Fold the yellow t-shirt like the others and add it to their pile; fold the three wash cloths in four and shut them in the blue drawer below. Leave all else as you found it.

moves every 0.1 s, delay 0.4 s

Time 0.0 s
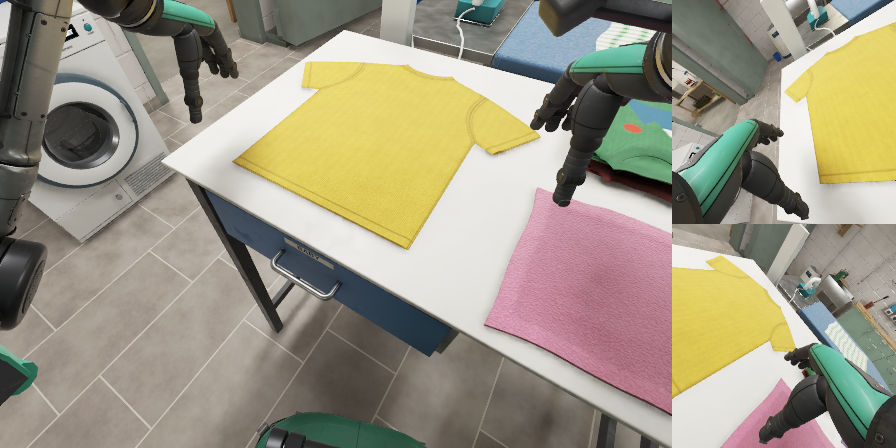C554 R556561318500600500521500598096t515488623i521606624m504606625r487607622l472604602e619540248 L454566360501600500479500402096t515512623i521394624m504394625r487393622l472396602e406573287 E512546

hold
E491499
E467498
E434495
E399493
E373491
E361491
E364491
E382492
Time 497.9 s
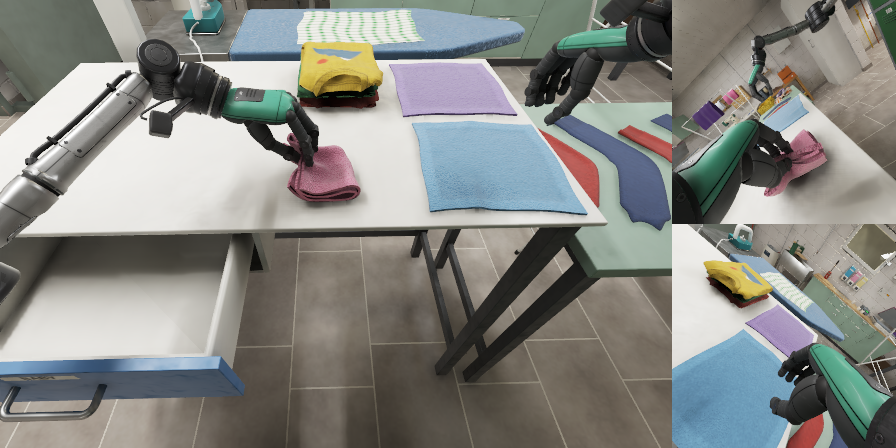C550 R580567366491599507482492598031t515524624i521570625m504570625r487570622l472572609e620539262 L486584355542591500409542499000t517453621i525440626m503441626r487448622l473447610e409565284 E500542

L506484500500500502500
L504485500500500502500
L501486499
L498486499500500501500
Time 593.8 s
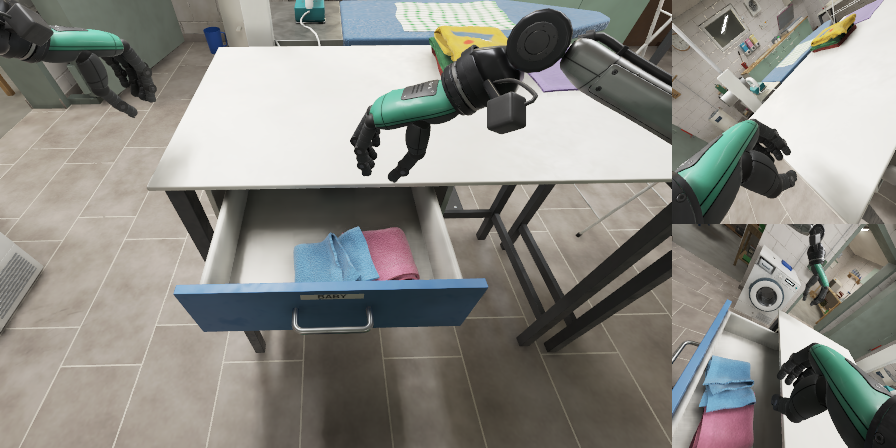C550 R516575340487599505406486532022t515528624i521566625m504565626r488566622l472568610e606551278 L420569373512598514459518411023t515472624i521434625m504434625r487434622l472432609e381540265 E500542

R498503498500498500500t500497500i500503500m500503500r500503500l500503500
R496505497500496499500r500502500
R493509495500493499500t500495500i500505500m500505500r500505500l500505500
R490513494500490499500t500498500i500502500m500502500r500502500l500503500
R487517492499487498500t500495500i500505500m501505500r500505500l500505500
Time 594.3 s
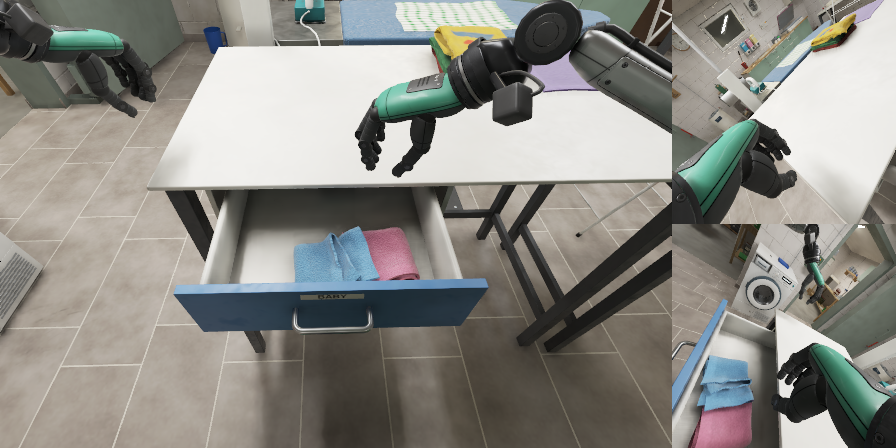C550 R517574340487599505407486534022t515528624i521566625m504565626r488566622l472568610e607550277 L420569373512598514459518411023t515472624i521434625m504434625r487434622l472432609e381540265 E500542

R486519491499485497500t500497500i500502500m501502500r500502500l500502500
R485522490500484498500t500494500i500505500m500506500r500506500l500506500
R485523490500484498500t500498500i500502500m500502500r500502500l500502500
R485523491500485498500t500494500i500506500m500506500r500506500l500506500
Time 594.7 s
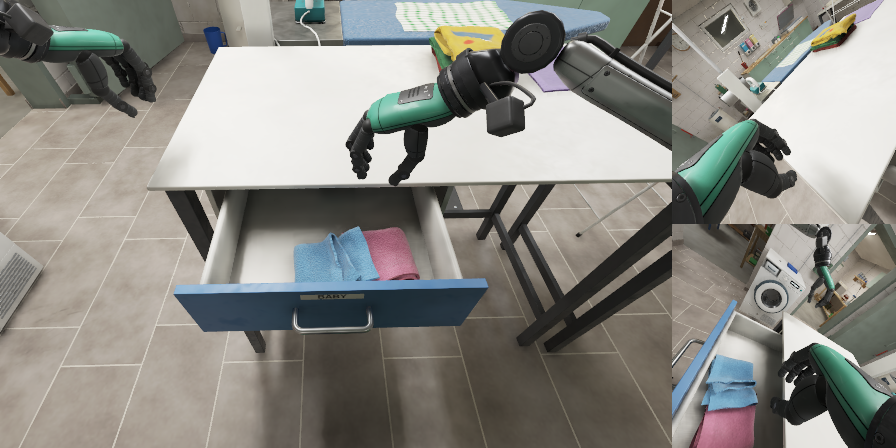C550 R514578338488599504404487525031t515524624i521570625m503570626r488571622l472572610e605552279 L420569373512598514459518411023t515472624i521434625m504434625r487434622l472432609e381540265 E500542

R486522492500487498500t500498500i500502500m500502500r500502500l500502500
R489522493500490499500t500493500i500506500m500506500r500506500l500506499e489506506
R492520495500492499500t500498500i500502500m500502499r500502500l500502499
R494518497500494500500t500493500i500506500m500506499r500506500l501504500
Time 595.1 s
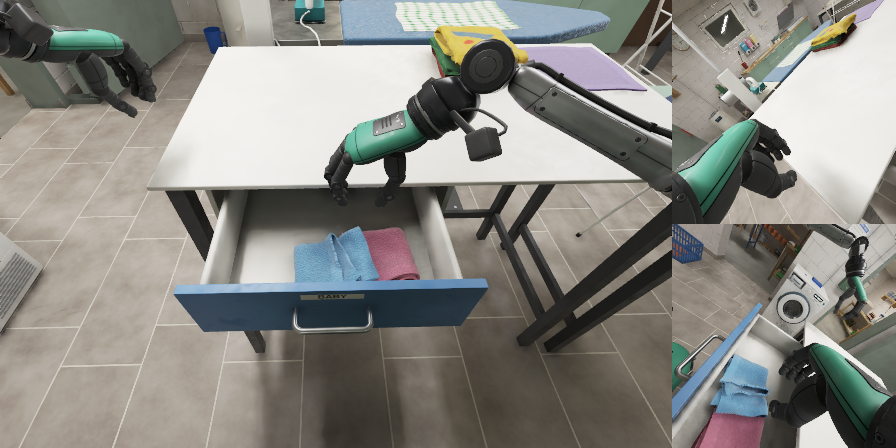C550 R508587334491600501400491503040t515519624i521575625m504575626r488575622l472577610e599556282 L420569373512598514459518411023t515472624i521434625m504434625r487434622l472432609e381540265 E500542

R495516497500496500500t500498500i500502500m500502500r500502500l500502500
R497516498500497500500t500494500i500506500m500506500r500506500l501504501
R497516498500497500500t501498500i500502500m500502500r500502500l500502500
R497516499t501494500i500506500m500506500r500506500l500503500
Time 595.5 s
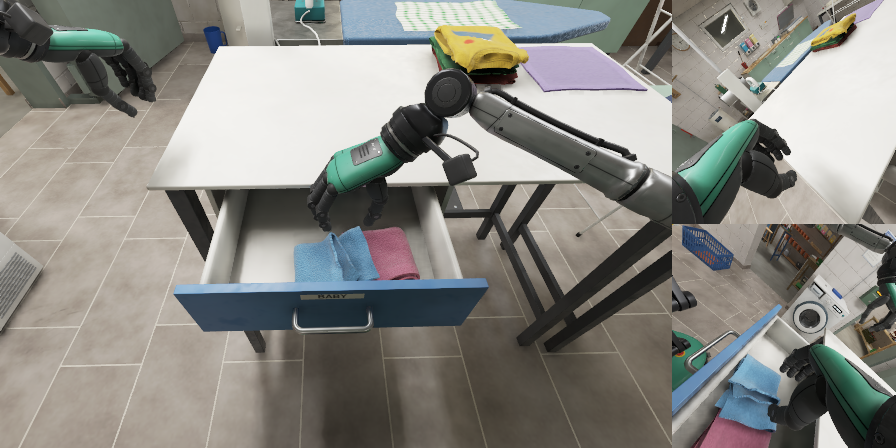C550 R504596332493600499401493487051t515514624i521580625m504580625r488580622l472583609e594559285 L420569373512598514459518411023t515472624i521434625m504434625r487434622l472432609e382540265 E500542

R497515499500498500500t500498500i500502500m500502500r500502500
R498515499t500494500i500506500m500506500r500506500l499507498
R498515499500499500500t500498500i500502500m500502500r500502500l500504499
R499514499501499500500t500494500i500506500m500506500r500506500l500506498
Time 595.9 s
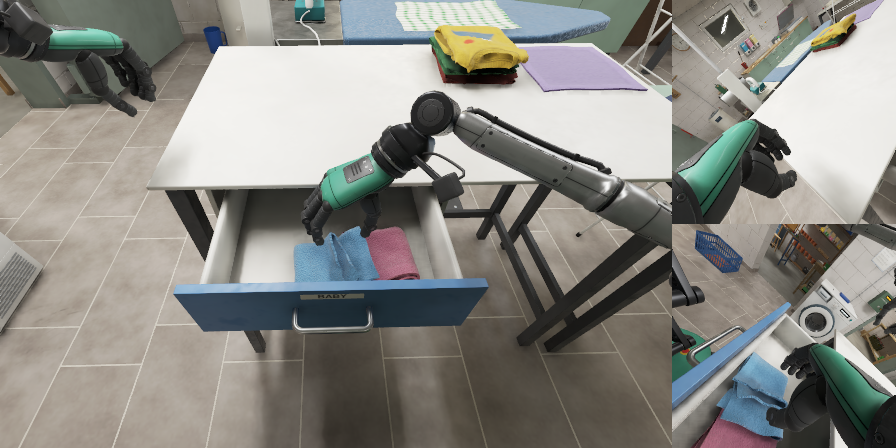C550 R502603331493600499402493482061t515509624i521585625m504585625r488586622l473588610e591562285 L420569373512598514459518411023t515472624i521434625m504434625r487434622l472432609e381540265 E500542

R499514499
R500514499t500496500
R500515500
R500515500
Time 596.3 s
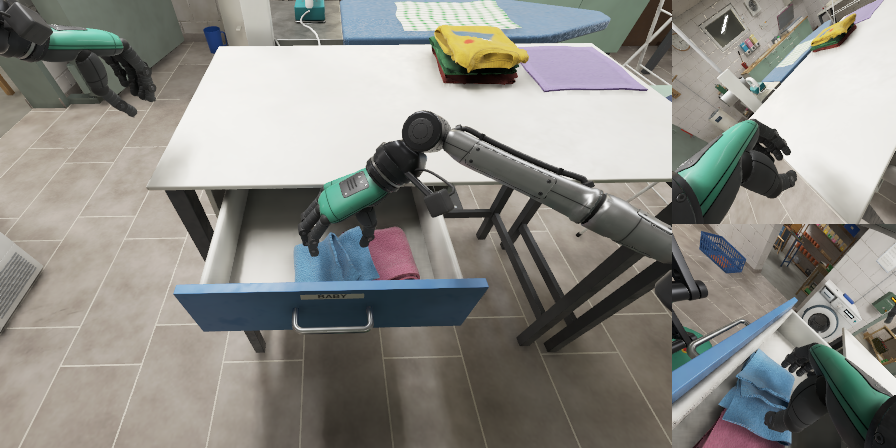C550 R501609330493600498402493480071t515504624i521590626m504590625r487591622l472591608e590564285 L420569373512598514459518411023t515472624i521434625m504434625r487434622l472432609e381540265 E500542

R500515500
R501514500e498502499
R501512500e499501500
R500509500
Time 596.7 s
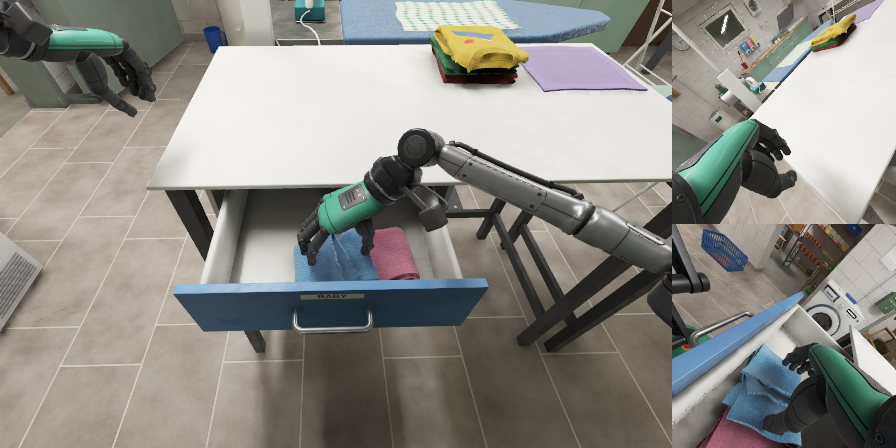C550 R501615330493600499402493479079t515500624i521594626m504594625r487595622l473594607e589567284 L420569373512598514459518411023t515472624i521434625m504434625r487434622l472432609e381540265 E500542

R500508500
R501507500
Rt500503500i500498500m500497500r500498500l500499500
R502506500t500507501m500498500r500494500l500496501
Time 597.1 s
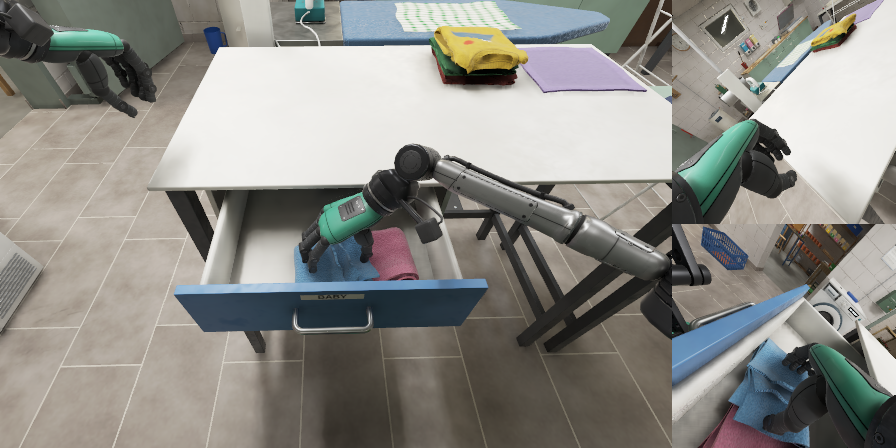C550 R501621331493600499402493479079t515500624i521594626m504594625r487595622l473594607e588568284 L420569373512598514459518411023t515472624i521434625m504434625r487434622l472432609e381540265 E500542

Rt501519501i500492501m500495500
R503505500t502533498i499484501m500491500r500495500l499499500
R503505500499499502500t502543493i499480499m500489499
R503506500498499503500t503538491i499481498m500488499r500495500l499499499
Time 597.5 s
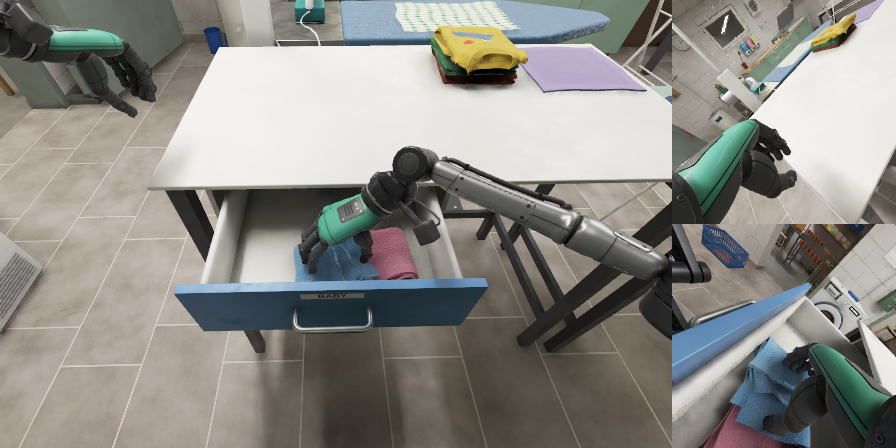C550 R501621331494600500402494479079t515500624i521594626m504594625r487594622l473594608e588568284 L420569373512598514459518411023t515472624i521434625m504434625r487434622l472432609e382540265 E500542

R504505500i500486496m500489498r500493500l499498499
R505503500499500502500t501504498i500493498m500494499r500495500l499498500
R506503500t499488504i500498500m500497501r500495500l500496499
R507503500500500501500t499475505i501505500m500502501r500499500l500500499
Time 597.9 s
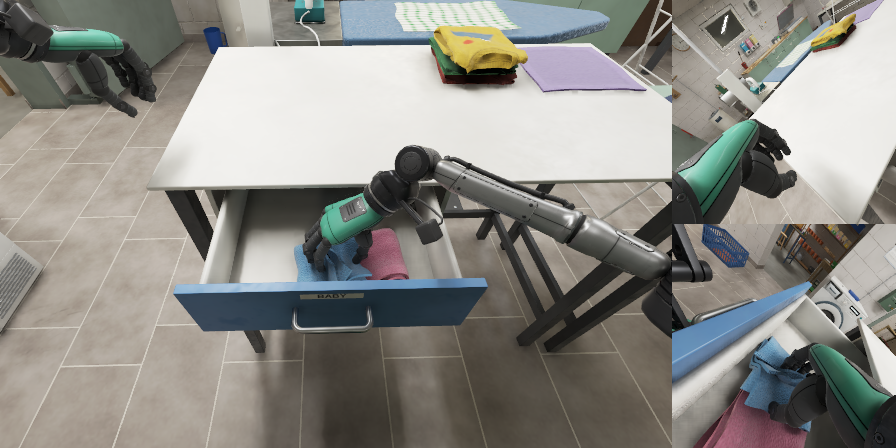C550 R502622331494600500402494479033t516532622i520577626m504583625r488587622l473586610e588568283 L420569373512598514459518411023t515472624i521434625m504434625r487434622l472432609e381540265 E500542

R507503501t499477505i501502500m500499501r500496500l499499499
R506504501499500501500t499477503m500499500l500499500
R506504501t499488502i500498500m500497500l500498500
Rt500497502i500499501m500499500r500495499l500494500
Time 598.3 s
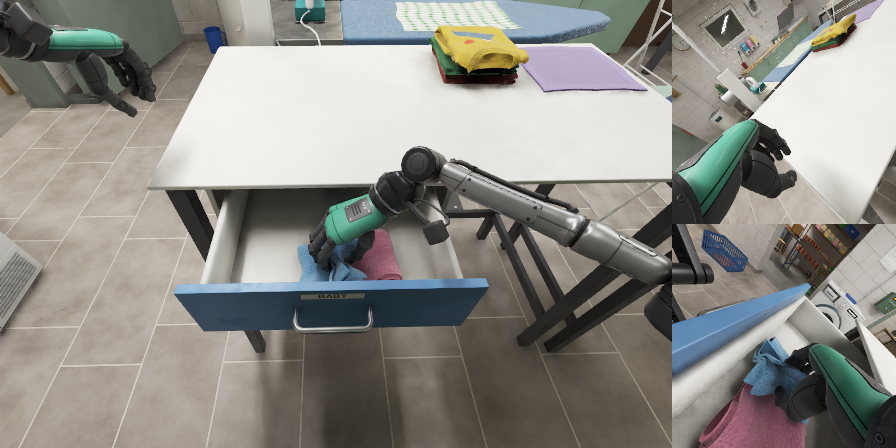C550 R503622331491600499403491479024t516538619i520575625m504578624r488581622l473582610e589569283 L420569373512598514459518411023t515472624i521434625m504434625r487434622l472432609e382540265 E500542

R505505500t500505501i500496500m500498500
Rt501511498i500493499m500497499r500496500l500496500
Rt501510498i500492499m500496499r500497500l500497500
Rt501505500i500496500r500496500l500497500
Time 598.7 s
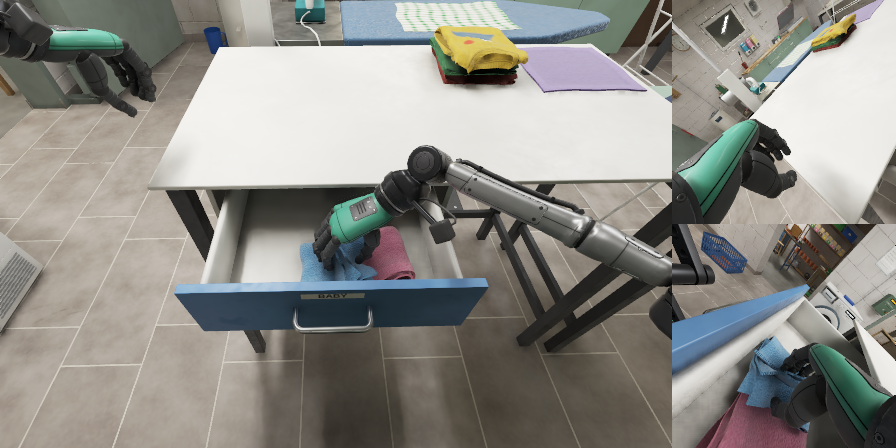C550 R505622332490599498403490479039t515523623i521577625m504578625r488578622l472581609e590569282 L420569373512598514459518411023t515472624i521434625m504434625r487434622l472432609e382540265 E500542

Rt500500501i500498500m500498500l500497500
Rt500498501i500499500r500497500l500497500
Rt500498501r500497500
R500503500t500497501
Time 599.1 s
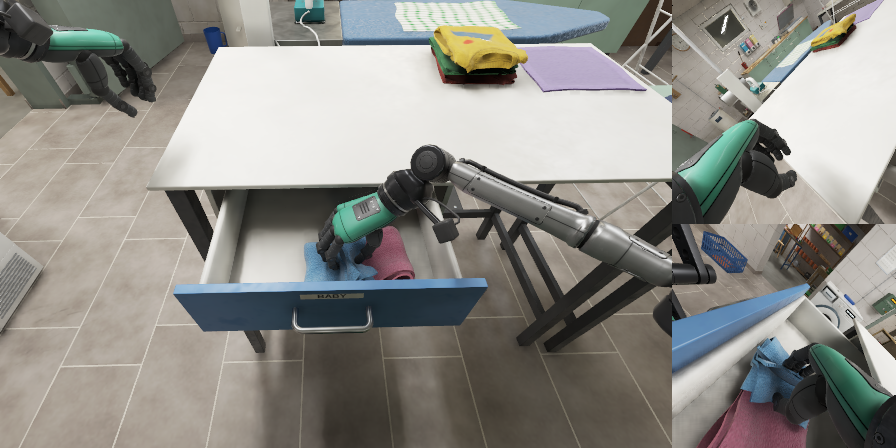C550 R506622332490600498403490479028t515531622i521572625m504575625r488573622l472575609e591569282 L420569373512598514459518411023t515472624i521434625m504434625r487434622l472432609e381540265 E500542

R500501500t500497501i500501500
R501498500500501500500t500496501r500499500
R501494499t500493501i500501500m500501500r500503500l500503500
R502489499500502500500t500490501i500502500m500502501r500506500l500506500
R502485500t500490501r500506500l500506500
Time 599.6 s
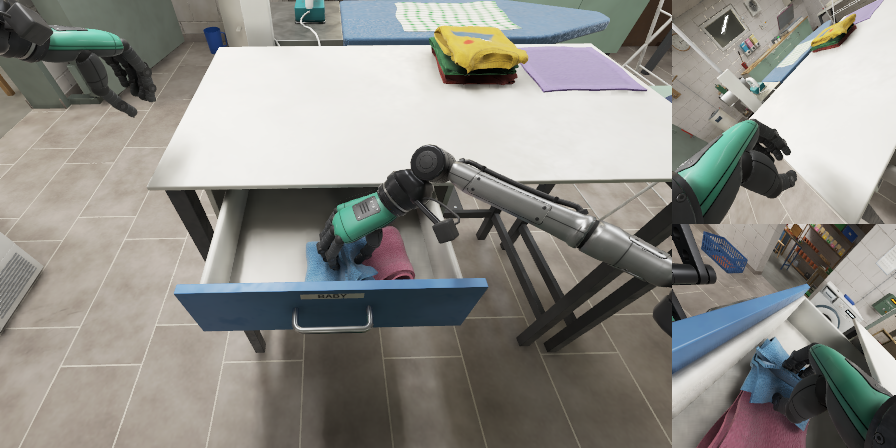C550 R505622332490599498403490479028t515530623i521572625m504574625r488569622l472571609e591569282 L420569373512598514459518411023t515472624i521434625m504434625r487434622l472432609e381540265 E500542

R502484500500502501500t500492500i500502500r500504500l500504500
R501485500t500496500
R502485500499502501500t500499500
R504485500499502501500
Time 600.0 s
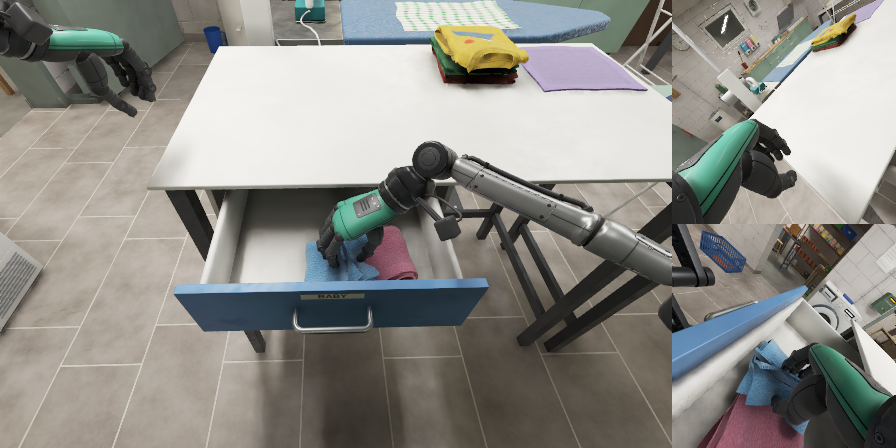C550 R506619331490600499402490480034t515525624i521574625m504574625r488572622l472574609e592568281 L420569373512598514459518411023t515472624i521434625m504434625r487434622l472432609e382540265 E500542

R507485500500502502500
R509485501500502504500
R510487501499501504500
R508490500499501503500
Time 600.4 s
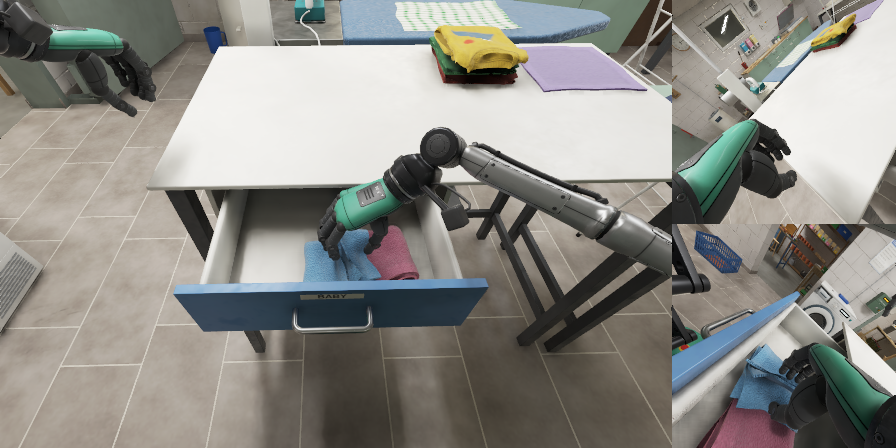C550 R506613331489599498402489483043t515517624i521576625m504575626r488576622l472578609e594566281 L420569373512598514459518411023t515472624i521434625m504434625r487434622l472432609e381540265 E500542

R505494500499501502500
hold
hold
hold
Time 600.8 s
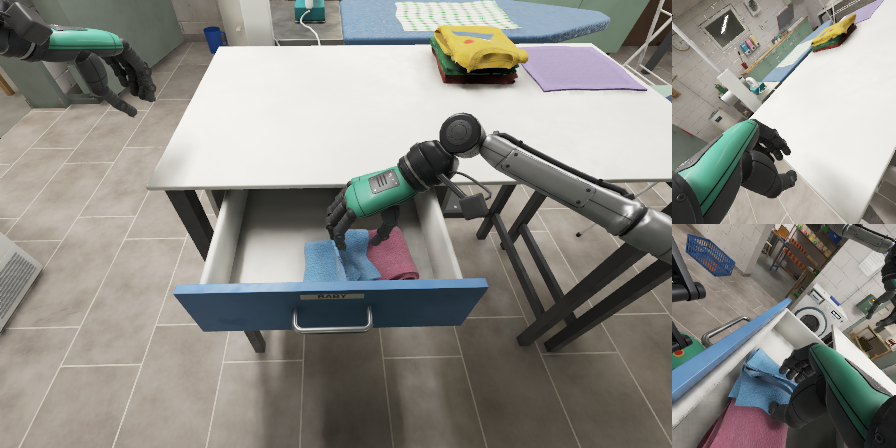C550 R510607332485599498402485485043t515518624i521576625m504575626r488576622l472578609e597565279 L420569373512598514459518411023t515472624i521434625m504434625r487434622l472432609e381540265 E500542

R496500499500498500500t500501500i500499500e498497503
R491501499500497500500i500501500m500499500r500499500
R486502498501495499500t500505500i500498500m500498500
R484504497500494499500t500500501i499500500m500499500l500499500
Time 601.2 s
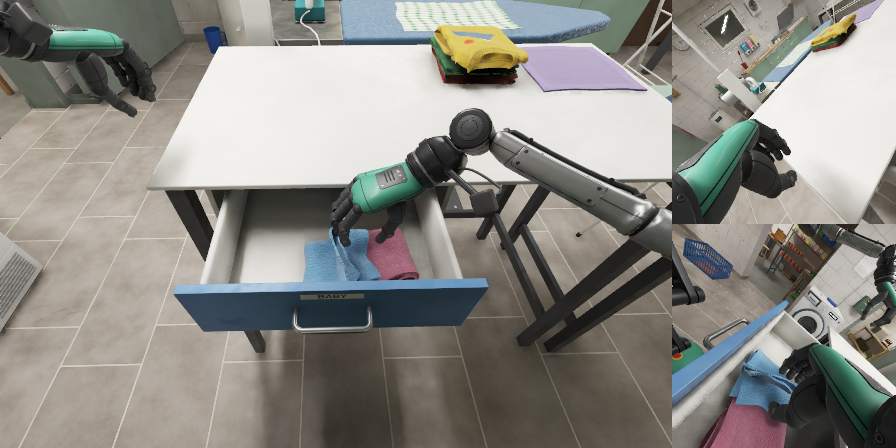C550 R511605332483599498402483486043t515518624i521576625m504575626r488576622l472578609e598565278 L420569373512598514459518411023t515472624i521434625m504434625r487434622l472432609e381540265 E500542

R484505497500494499500t500504500i500497500m500498500r500499500
R487506497500496499500t500499500i500501500m500499500
R492508498501497500500i500499500m500500499
R495512499t500499500i500499500m500500499r500499500l500499500
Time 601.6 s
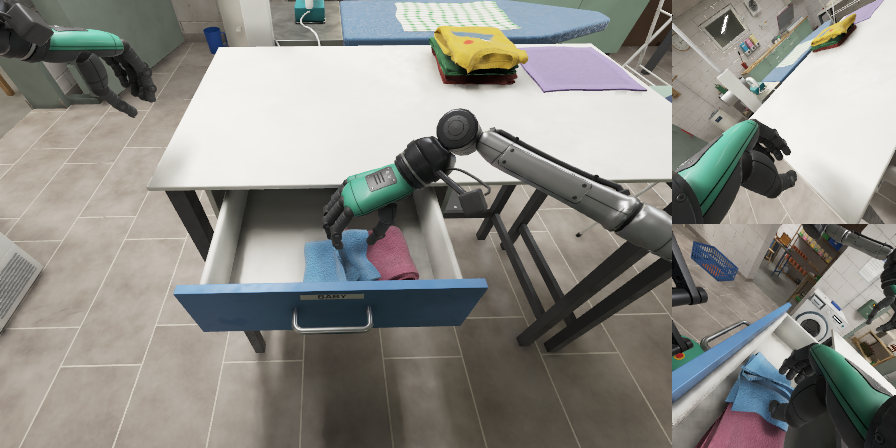C550 R507606331484599497403484481039t515520624i521575625m504574626r488575622l472578609e596564281 L420569373512598514459518411023t515472624i521434625m504434625r487434622l472432609e381540265 E500542

R497517499500499500500m499500500
R498518499t500501500m500500501r500499500l500499500
R499515500500499500500t500505499i500499500
R499511500t500501500
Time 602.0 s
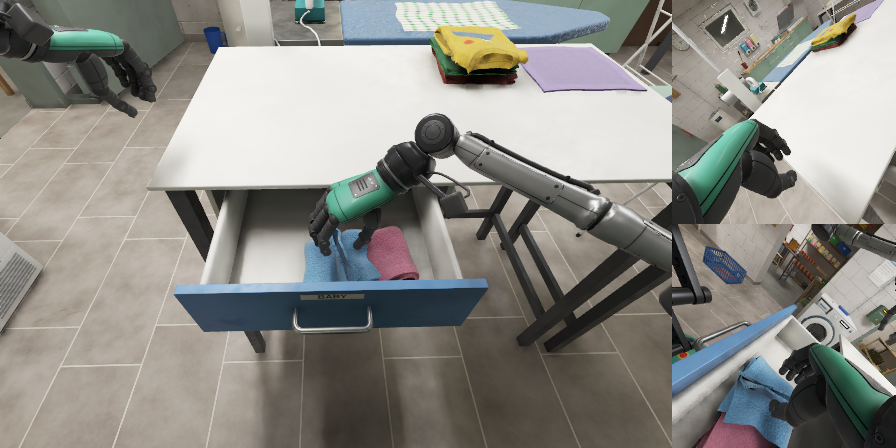C550 R502609330485599497404484475039t515520624i521574625m504573625r488575622l472577609e591566283 L420569373512598514459518411023t515472624i521434625m504434625r487434622l472432609e382540265 E500542

R499506499
R500502499
Rt500499500
Rt500499500
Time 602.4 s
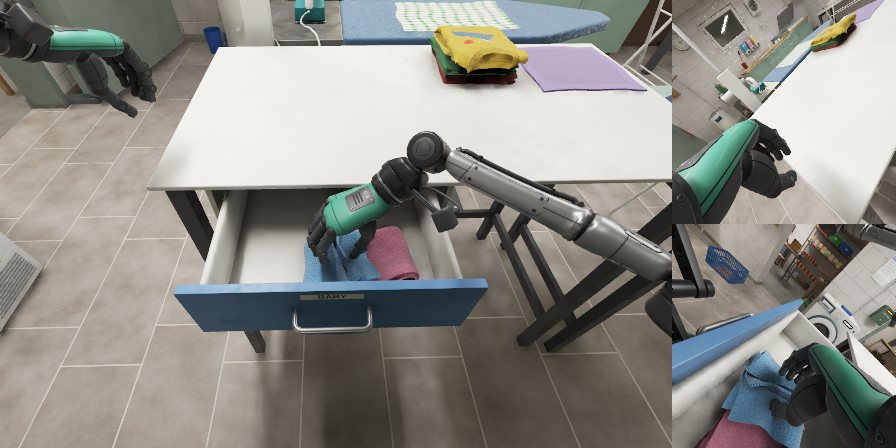C550 R501616330485599496405484474035t515523624i521572625m504573626r488574622l472576609e589569283 L420569373512598514459518411023t515472624i521434625m504434625r487434622l472432609e381540265 E500542

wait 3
R501499500
hold
hold
R500500500
hold
